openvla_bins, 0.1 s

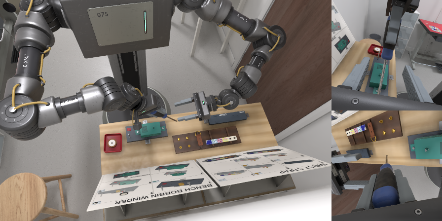R -27 10 882, 54 27 80, -83 36 43, 29. L 56 5 902, -96 24 13, -17 -89 42, 60. Base. Camera 1002, 5 -44 -90

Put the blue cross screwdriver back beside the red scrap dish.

128 128 128 128 128 128 3 128 128 128 128 128 128 138 128 128 128
